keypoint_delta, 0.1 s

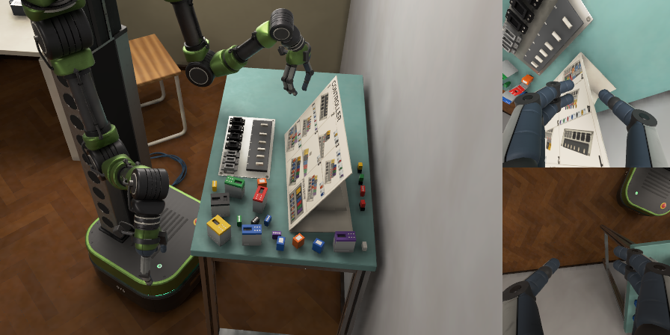R -237 1150 746, 0 100 0, 14 0 99, 79, tips 0 -49 146, 12 48 147, -12 48 147. L 165 1118 1412, 5 95 -31, 77 16 61, 36, tips 0 27 146, 12 -26 146, -12 -26 146. Base. Camera 1303, 0 73 68, 100 -1 0

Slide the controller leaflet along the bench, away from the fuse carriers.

R500500501499500494501500503t500499500i500501500m500501500 L512520542511462409507443424t500500500i500500501m500500501 B500500500
